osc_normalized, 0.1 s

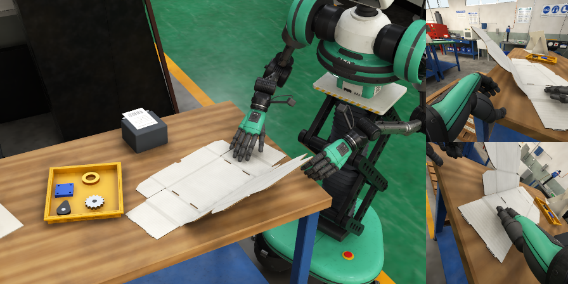R 410 -141 833, 7 2 -100, 96 29 7, 30, tips 56 103 74, 27 143 96, 4 153 102, -18 145 97, -40 124 84. L 427 81 891, 38 -60 -70, -92 -28 -26, 38, tips 15 -20 125, 21 -74 126, 4 -74 125, -12 -75 121, -28 -77 109. Base. Camera 1711 766 1973, -63 -53 -57, -65 76 2

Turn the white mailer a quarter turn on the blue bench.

[0.000, 0.000, 0.000, 0.000, 0.000, 0.000, 0.69, 0.000, 0.000, 0.000, 0.000, 0.000, 0.000, 0.006, 0.007, -0.001, 0.000, 0.000, 0.000, 0.000, 0.000, 0.000, 0.014, -0.005, 0.012, -0.074, 0.037, 0.078, 0.19, 0.000, 0.000, 0.000, 0.000, 0.000, 0.000, 0.000, 0.000, 0.000, 0.000, 0.000, 0.000, 0.000, 0.000, 0.000, 0.000, 0.000, 0.000]
